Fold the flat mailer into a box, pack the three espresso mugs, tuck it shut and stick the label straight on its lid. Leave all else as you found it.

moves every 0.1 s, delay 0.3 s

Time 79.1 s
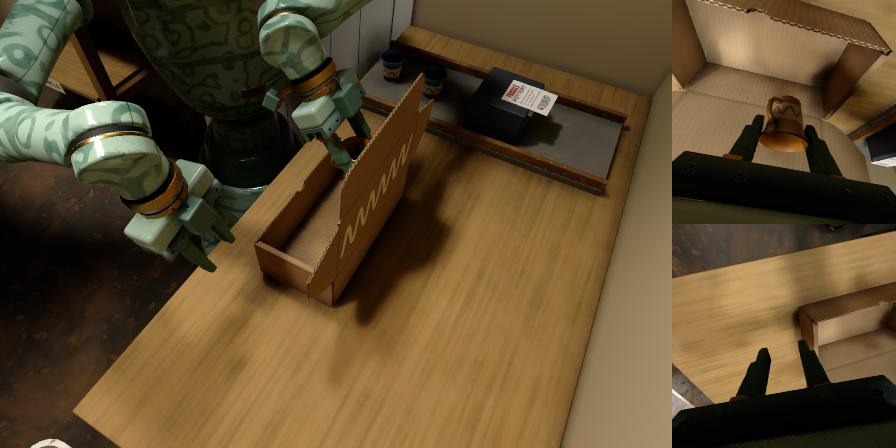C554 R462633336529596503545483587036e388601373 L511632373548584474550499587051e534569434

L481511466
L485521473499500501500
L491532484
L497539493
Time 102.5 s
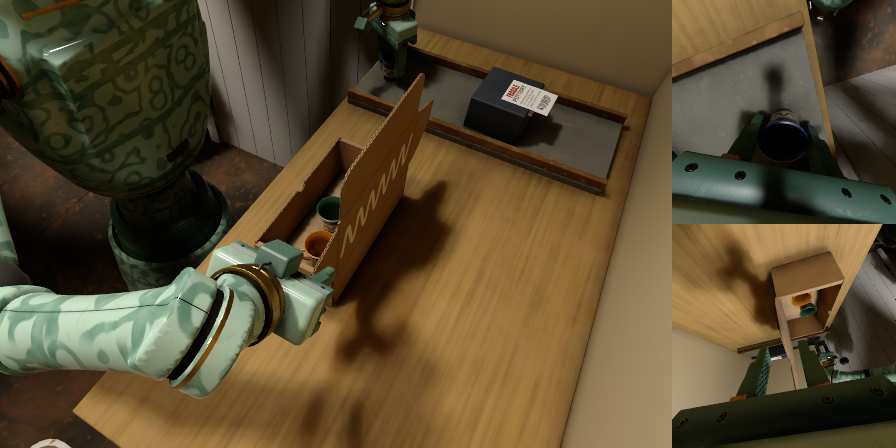C554 R494615320535567566413496550036e410606304 L533657472506600503453500588053e495589532

L499467500
L499468500500501500500
L499469496500506500500
L498470491500511500500
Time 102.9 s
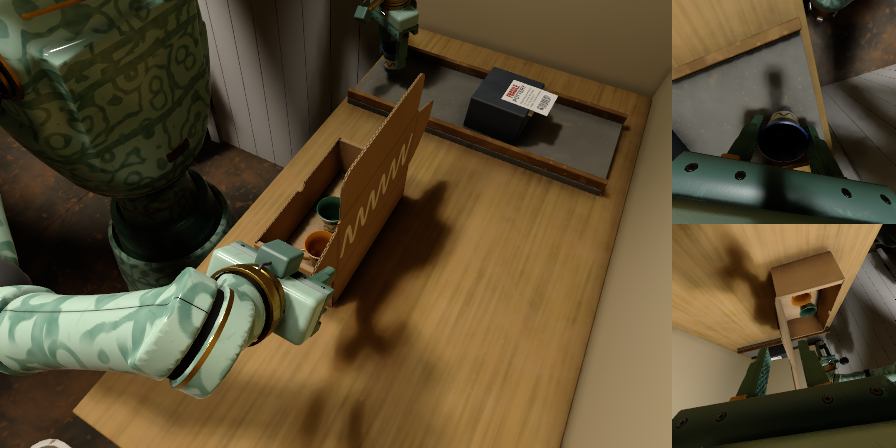C554 R494615320535567566413496550036e410606304 L533648472506600503453500588053e494588533

L496478483501515500500
L494486475501518501500
L493494470500519501500
L493498468499519500500
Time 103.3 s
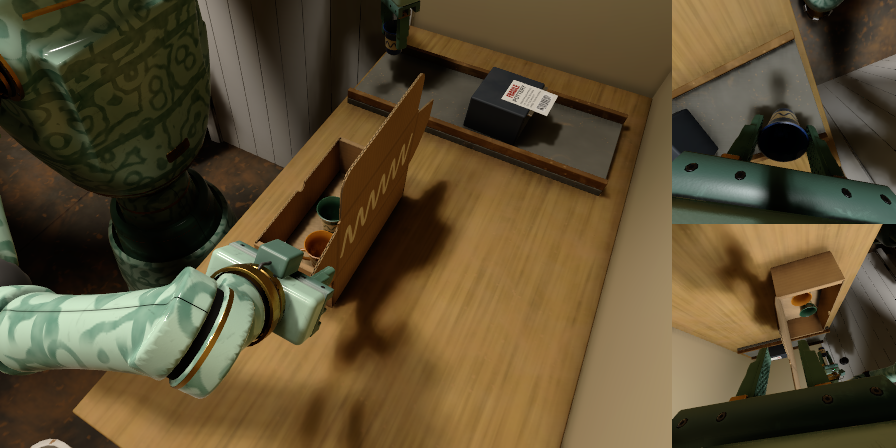C554 R494615320535567566413496550036e410606304 L532637468507600502466500594053e496585531

L493500468499519500500
L493500468500520500500
L493500468500519500500
L492499468499519500500
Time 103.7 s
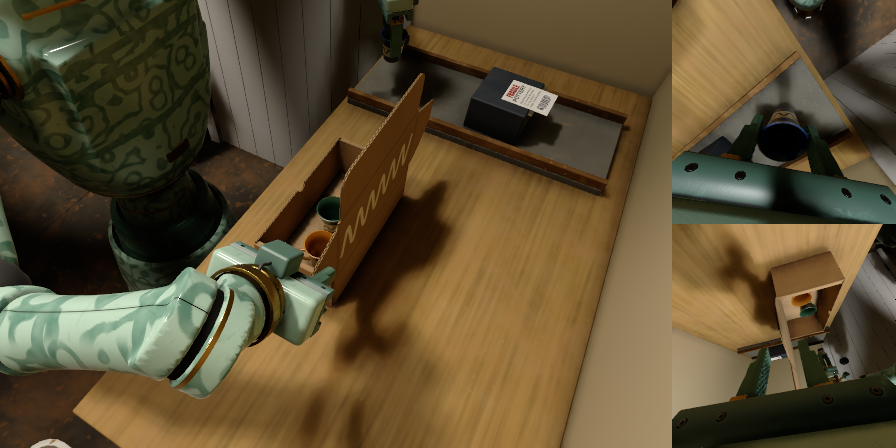C554 R494615320535567566413496550036e410606304 L529635456507600501493500600053e502581523

L492499469499519500500
L492499469500520500500e512491474
L492500468500519500500
L492500468499518500500
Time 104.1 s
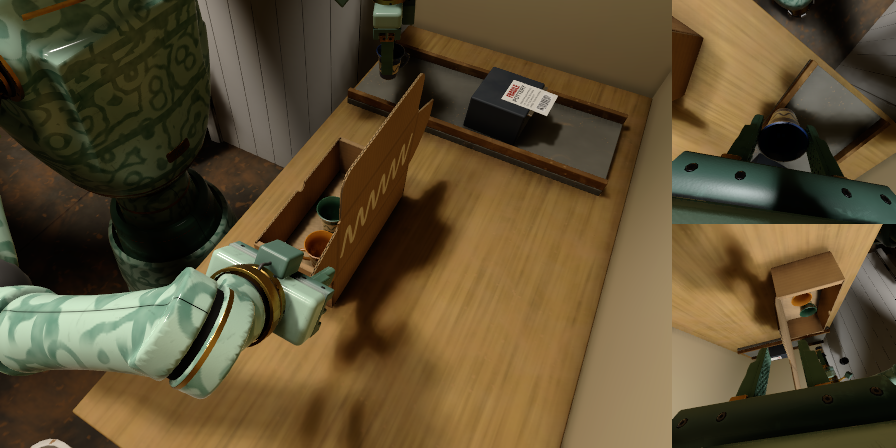C554 R494615320535567566413496550036e410606304 L526635442507600499521500598053e508578513

L492500469499515500500
L493499469500511500500
L493499469500506500500
L492499469
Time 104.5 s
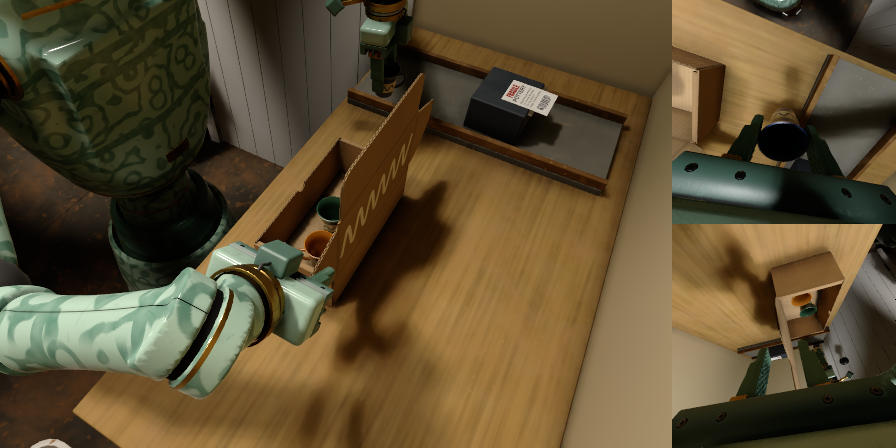C554 R494615320535567566413496550036e410606304 L523636429506600497545500589053e513575502

L492499469
L492499469
L492499469
L493499469
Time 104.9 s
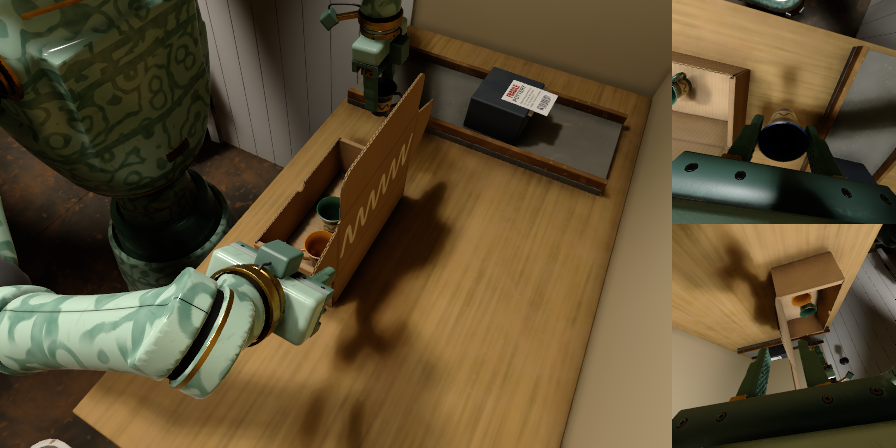C554 R494615320535567566413496550036e410606304 L521635416506600497550500587053e516573489

L493499469
L492500469
L492500469
L492500469
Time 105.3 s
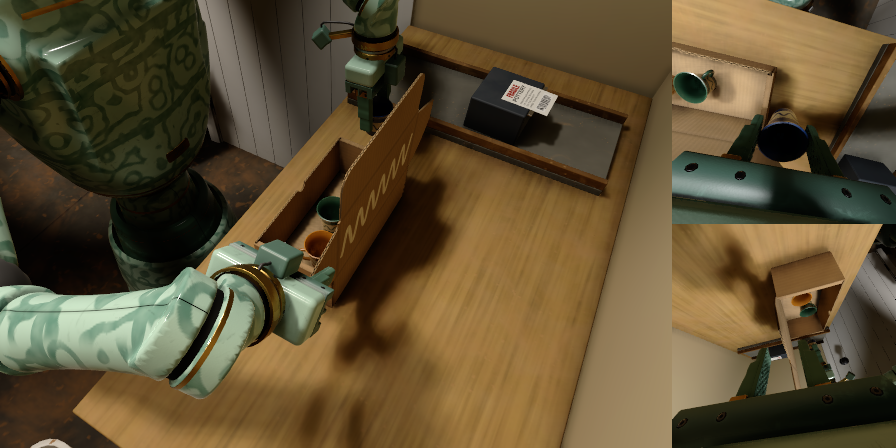C554 R494615320535567566413496550036e410606304 L518635403506600497550499587053e517572475

L493503470
L493508473
L495517480
L497525488499500500500
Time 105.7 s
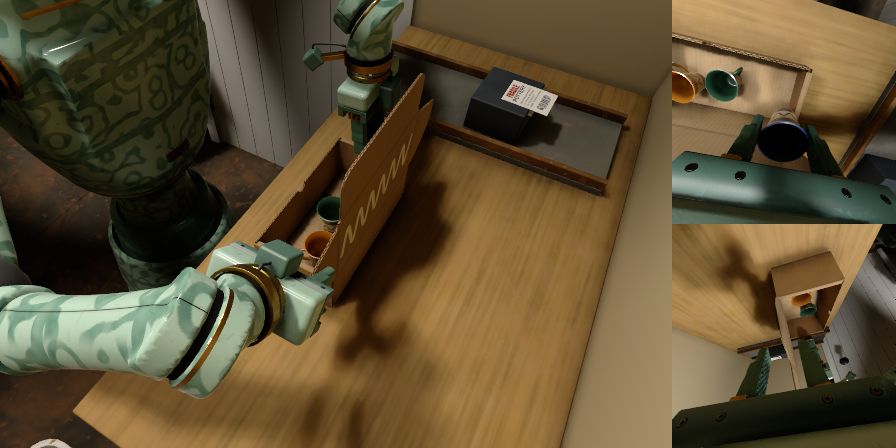C554 R494615320535567566413496550036e410606304 L515636390506600497550499587053e516572462

L498529495
L499530499
L499531500
L499530500
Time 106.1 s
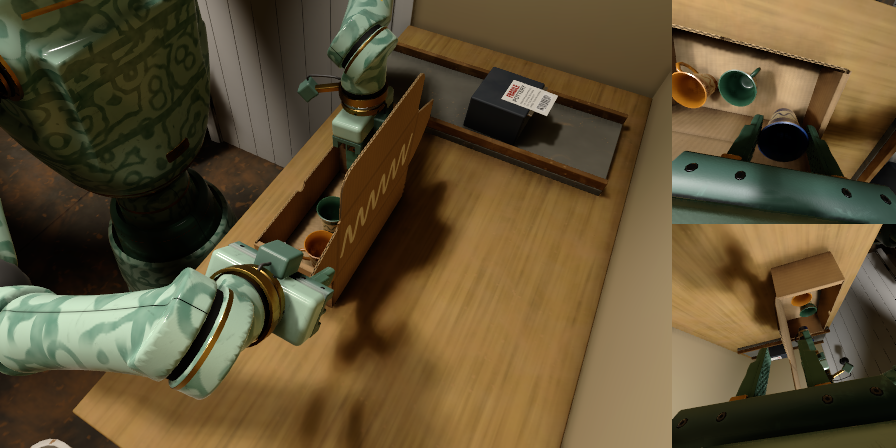C554 R494615320535567566413496550036e410606304 L514646383506600497550500587053e516577456

L499524501
L500516501
L500510501
L499507500500500500510
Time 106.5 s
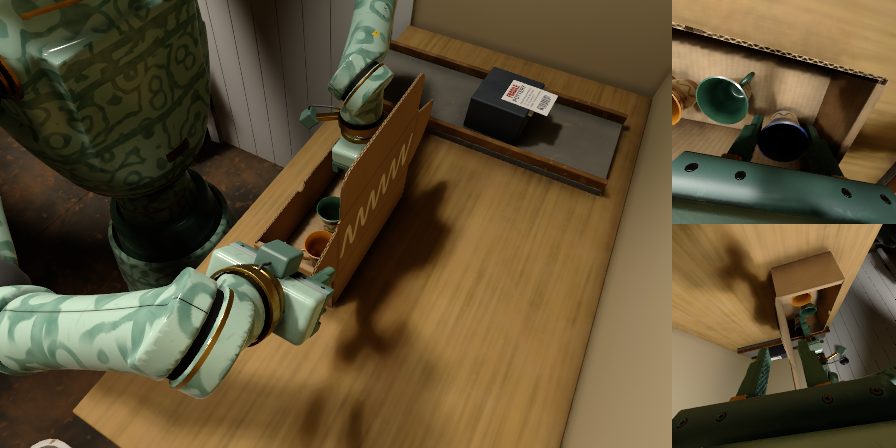C554 R494615320535567566413496550036e410606304 L514658383506600497550500587053e516585454

L499504500500500500508
hold
hold
hold
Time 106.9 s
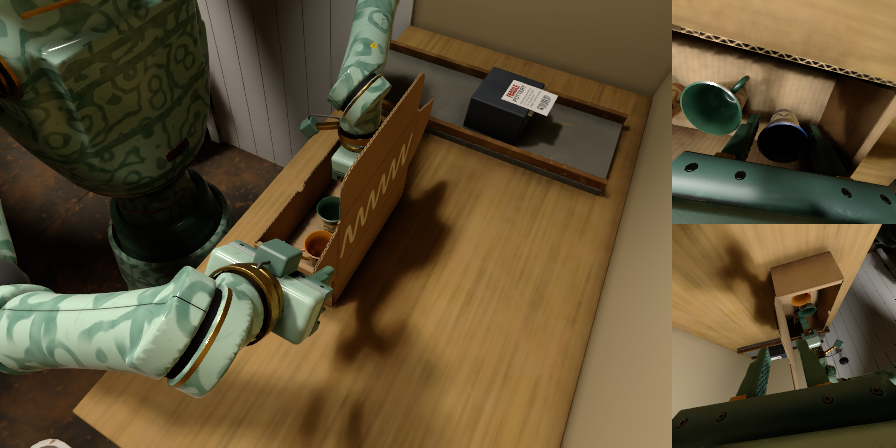C554 R494615320535567566413496550036e410606304 L514661383506600497550500587062e516587454

L500499501
hold
hold
hold
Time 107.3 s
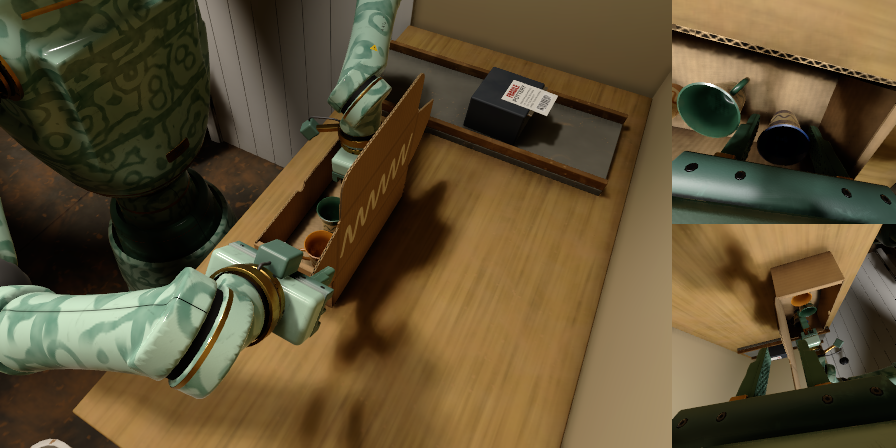C554 R494615320535567566413496550036e410606304 L514661383506600497550500587061e516587454

L499491500
L499484500
L500480500
L500480501
L500480501
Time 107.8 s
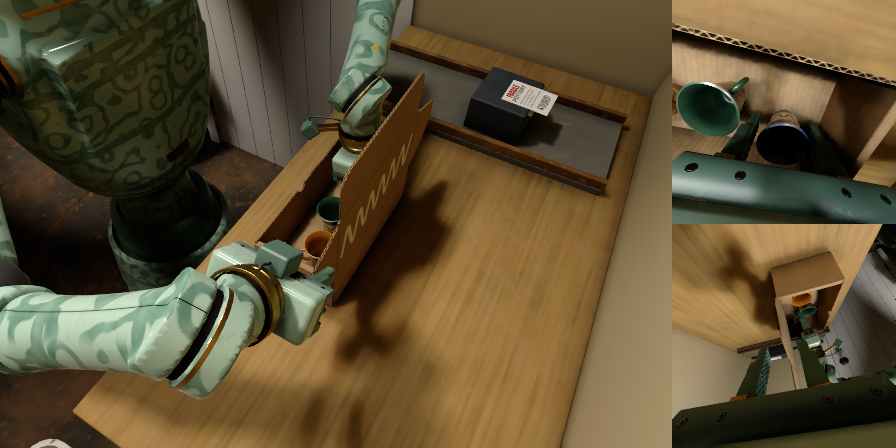C554 R494615320535567566413496550036e410606304 L514659383506600496550500587061e516585455

L499480501
L499480500
L499480500
L500480500
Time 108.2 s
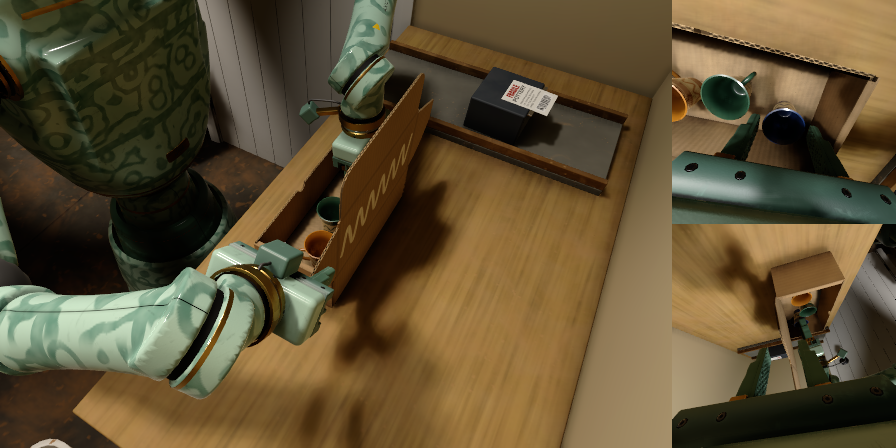C554 R494615320535567566413496550036e410606304 L514651384506600496550500587061e516580456

L500480501500501500500
L501480503498504500500
L502481505496507499497
L504482508494511498500
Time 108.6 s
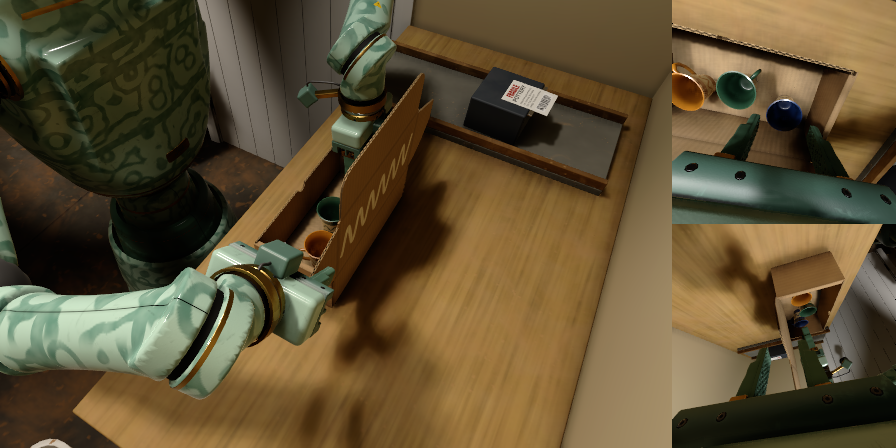C554 R494615320535567566413496550036e410606304 L514643383506600496550500587061e515575456

L504484510492515498489
L505487512491516498500
L506488514490517498490
L507489515490517498500
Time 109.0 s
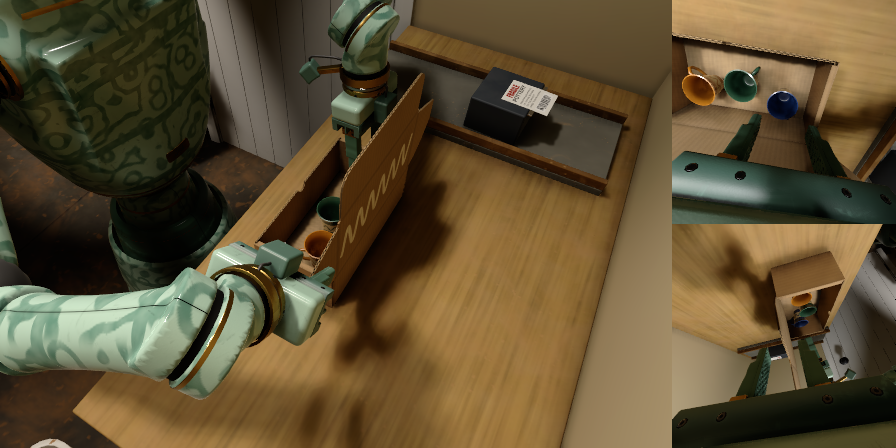C554 R494615320535567566413496550036e410606304 L515635386507599489560505580049e517574465

L507490516491517498491
L507490516491516498500
L507490516491516498491
L507491516491516499500
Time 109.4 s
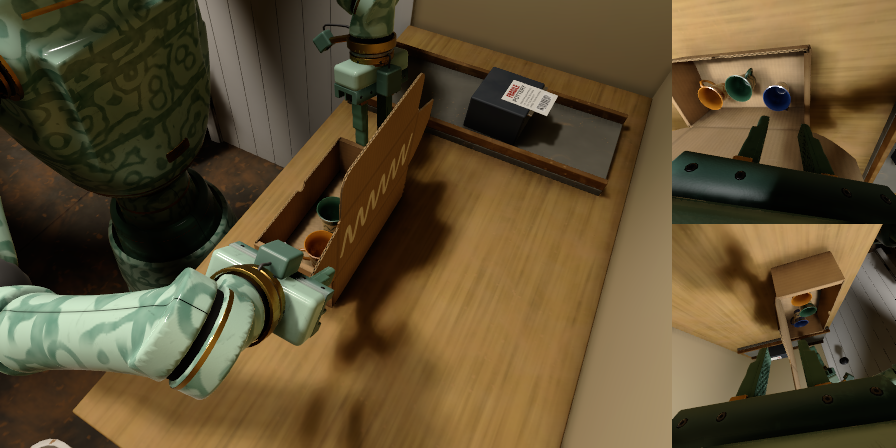C554 R494615320535567566413496550036e410606304 L518630391505596473578513561030e518579479

L507491516491517498491
L508490516491517498500
L507490516491517498488
L507490515491517498500
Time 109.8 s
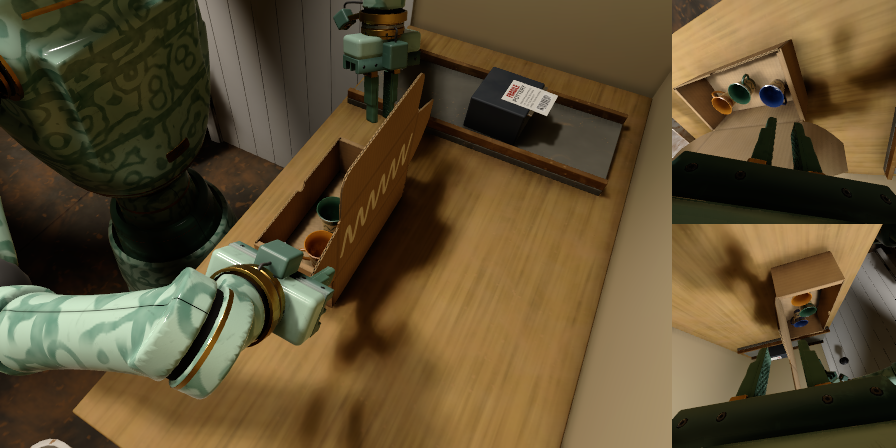C554 R494615320535567566413496550036e410606304 L521627398500592460591517539012e517584493

L508490514490517498500
L511489511490517498500
L513490508491516498500
L515490502491517498500
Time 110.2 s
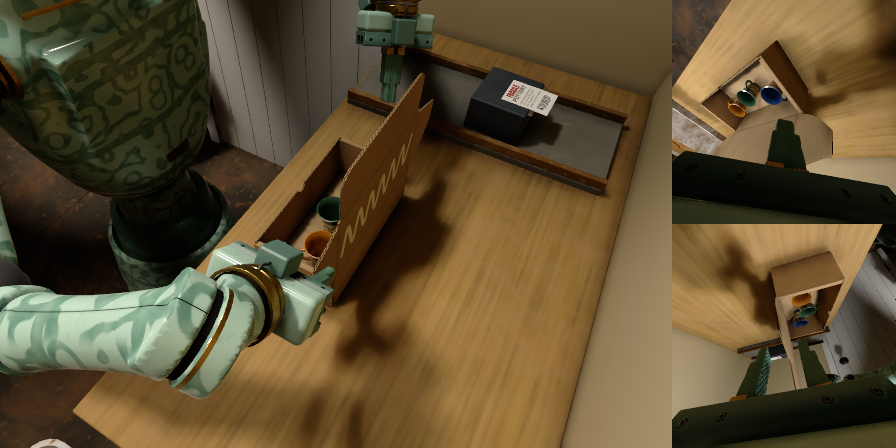C554 R494615320535567566413496550036e410606304 L524622404491586449598517513000e515589503

R500500502 L516491498491517498500
R505504509 L515492494491517498500
R510507518 L515493492490517498500
R512509523 L515494491490517498500
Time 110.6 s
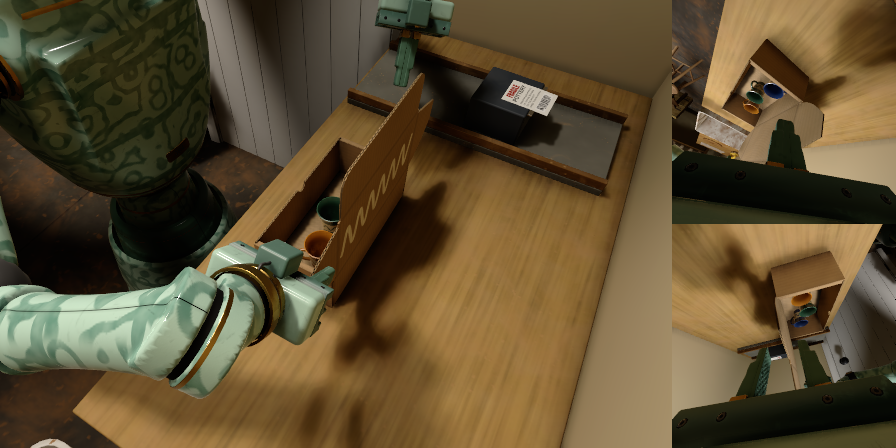C554 R494615320535567566413496550036e410606304 L530618407480579441598515487000e514592503

R512510524 L515496490491516498500
R512510522 L515497490492513498500
R512510523 L515498489494510499500
R512509523 L515502490496506499500
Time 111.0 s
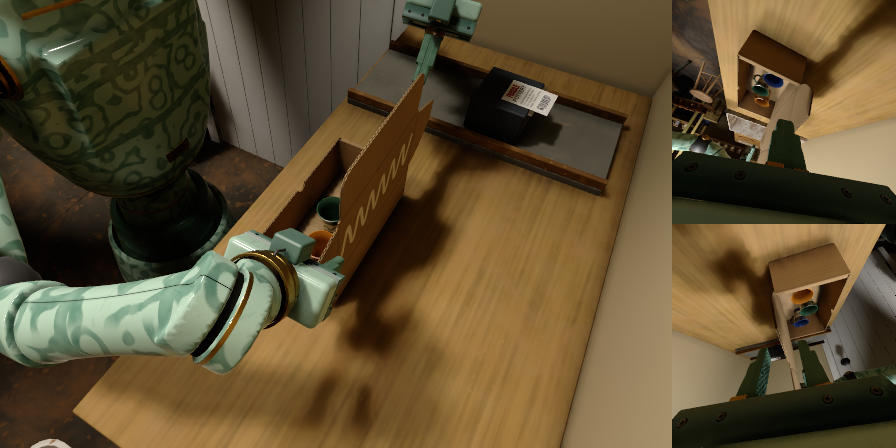C554 R498618327535567566413496550036e413609307 L536616404467571438592509462000e517595495

R511508522500500500463 L513505489
R507505514 L509510491
L505514493e501502492
L501517495
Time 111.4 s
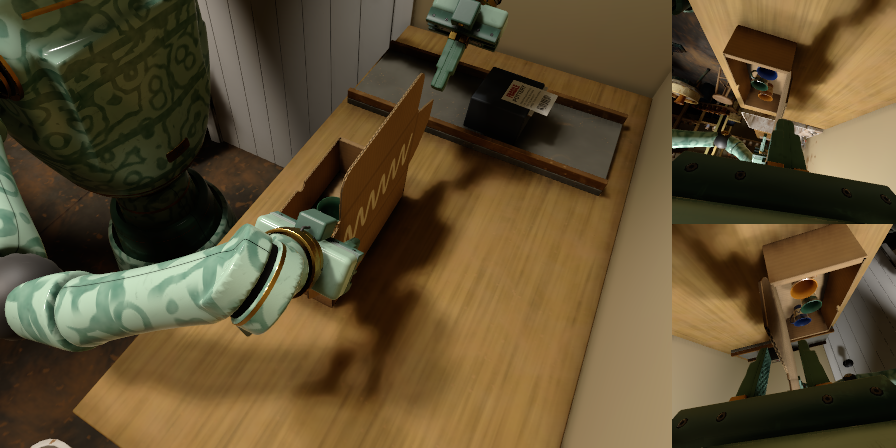C554 R503623337535567566413496550032e417612310 L543616399460567437586504449000e519596486

L498518497
L496518499
L496517500
L497511500
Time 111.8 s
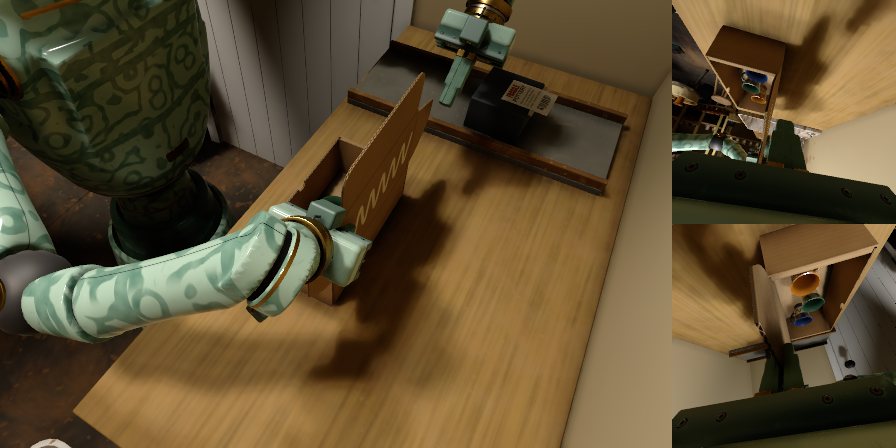C554 R504623339535567565414496550002e418613310 L545622396460567437586504450000e519598483

hold
hold
hold
L491500504
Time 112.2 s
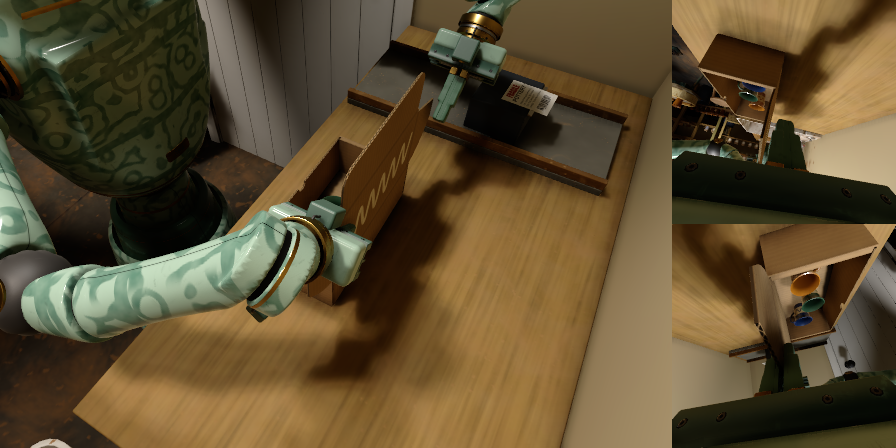C554 R504623339535567565413496550002e418613310 L544628396460567437586504450000e518601484

L484500508500499499500
L482500509
L484499506500500500525
L486499500
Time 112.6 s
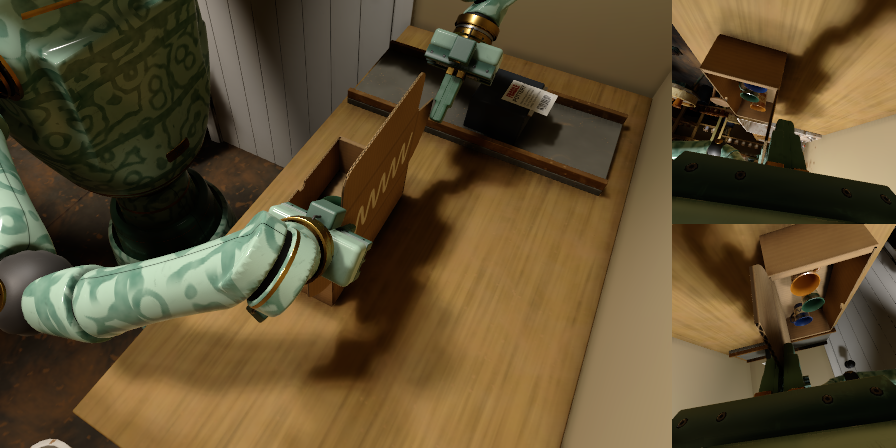C554 R504623339535567566413496550002e418613310 L540628397461567437587503450000e518601488

L488499494500501500540
L490499488500501500530
L491499483500500500524
L491500479
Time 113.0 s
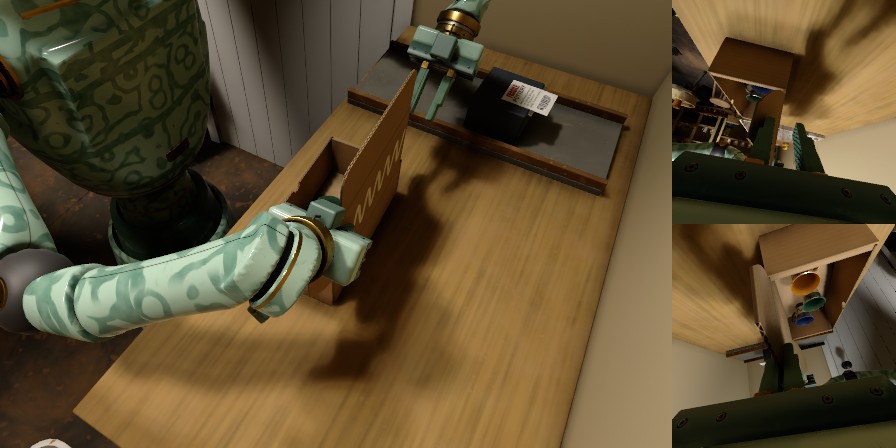C554 R504623339533567566412496548003e418612311 L535628398462567437587503451040e517602492

L490500479500500500488
L490500481
L491499483499500500477
L492499485e501498491
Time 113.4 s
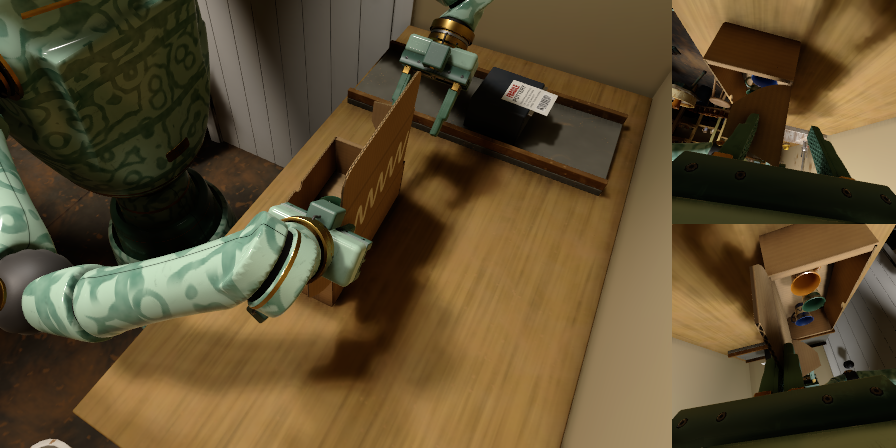C554 R504623339535567566413496550002e418613310 L531628390461567437587503450051e518602487

Re501504502 L493499487500499500480
L495499490500499500500
L497500492500500500495
L499500495499500500492
